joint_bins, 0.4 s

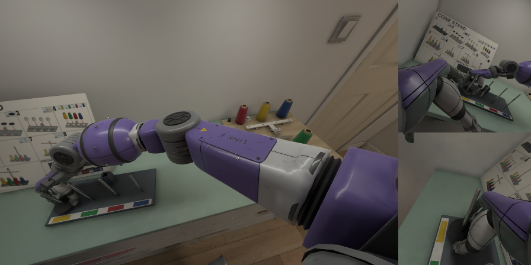R joints 100 -11 -93 52 92 -41 6, 492 269 35, -27 18 -95, 54 84 0, 32, tips 14 14 124, 15 78 126, 6 45 63, -10 43 55. L joints 136 120 -119 104 146 -56 -15, 336 395 175, 6 -86 -50, -100 -7 0, 96, tips 15 12 123, 21 -106 124, 4 -106 125, -13 -107 122. Torso joints 408. Base. Head -29 46. Camera 165 -39 490, 61 -34 -72, -48 -87 0

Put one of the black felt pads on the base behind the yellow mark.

126 127 128 125 128 129 125 46 129 128 129 128 128 128 128 128 128 128 128 128 128 128 128 128 128 128 128 255 128 128 128 128 128 128 128 128 128 128 128 128 128 128 128 128 128 128
